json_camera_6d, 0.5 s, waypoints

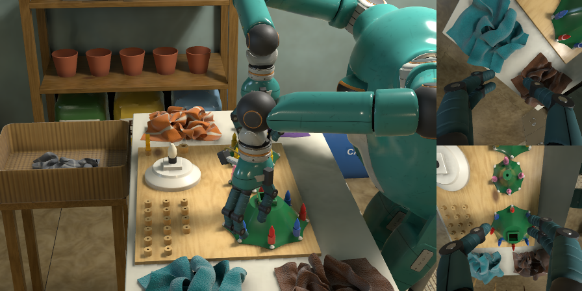R 96 -29 1662, -1 88 47, 100 -3 9, 62, tips 0 -41 145, 12 39 147, -12 39 146. L 62 147 1326, -2 88 47, 70 -33 64, 46, tips 0 32 145, 12 -32 146, -12 -31 146. Base. Camera 1714, 1 -88 -47
{"right": {"position": [0.096, -0.029, 1.662], "rotation": [-0.091, -0.472, 0.877, 0.996, -0.032, 0.086], "gripper": 0.062, "thumb": [0.000, -0.041, 0.145], "index": [0.012, 0.039, 0.147], "middle": [-0.012, 0.039, 0.146]}, "left": {"position": [0.062, 0.147, 1.326], "rotation": [-0.716, -0.345, 0.607, 0.698, -0.326, 0.638], "gripper": 0.046, "thumb": [0.000, 0.032, 0.145], "index": [0.012, -0.032, 0.146], "middle": [-0.012, -0.031, 0.146]}, "base": [0.000, 0.000, 0.000]}

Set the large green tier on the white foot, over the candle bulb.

{"right": {"position": [0.117, 0.050, 1.598], "rotation": [-0.091, -0.468, 0.879, 0.996, -0.030, 0.087], "gripper": 0.063, "thumb": [0.000, -0.040, 0.145], "index": [0.012, 0.040, 0.147], "middle": [-0.012, 0.039, 0.147]}, "left": {"position": [0.063, 0.149, 1.321], "rotation": [-0.725, -0.335, 0.601, 0.688, -0.328, 0.647], "gripper": 0.046, "thumb": [0.000, 0.032, 0.145], "index": [0.012, -0.032, 0.146], "middle": [-0.012, -0.031, 0.146]}, "base": [0.000, 0.000, 0.000]}
